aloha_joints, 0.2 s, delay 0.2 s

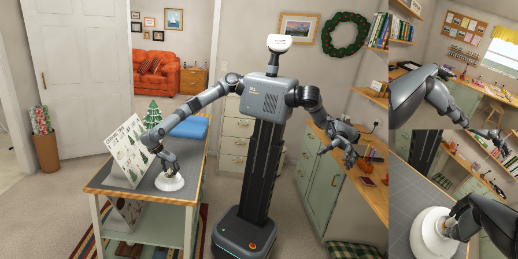R joints 51 38 -39 47 93 -96 -109, 591 -280 82, -1 0 -100, -48 88 0, 28, tips 16 24 124, 25 69 125, 6 69 124, -15 69 121. L joints -52 17 44 140 -112 29 -136, 370 420 338, 83 -33 -46, -46 -86 -22, 96, tips 17 13 122, 29 -106 123, 6 -107 125, -18 -107 121. Torso joints 799. Base. Camera 1453 450 836, -75 -51 -41, -58 81 5
[-0.909, 0.297, 0.772, 2.446, -1.958, 0.498, -2.382, 1.00, 0.017, 0.013, 0.122, 0.029, -0.106, 0.123, 0.006, -0.107, 0.125, -0.018, -0.107, 0.121, 0.889, 0.657, -0.678, 0.829, 1.628, -1.680, -1.896, 0.29, 0.016, 0.024, 0.124, 0.025, 0.069, 0.125, 0.006, 0.069, 0.124, -0.015, 0.069, 0.121, 0.799, 0.000, 0.000, 0.000]

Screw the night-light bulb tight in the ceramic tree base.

[-0.911, 0.297, 0.772, 2.446, -1.956, 0.497, -2.383, 1.00, 0.017, 0.013, 0.122, 0.029, -0.106, 0.124, 0.006, -0.107, 0.125, -0.018, -0.107, 0.121, 0.889, 0.658, -0.678, 0.830, 1.627, -1.682, -1.892, 0.19, 0.016, 0.030, 0.124, 0.025, 0.064, 0.125, 0.006, 0.065, 0.124, -0.015, 0.064, 0.121, 0.799, 0.000, 0.000, 0.000]
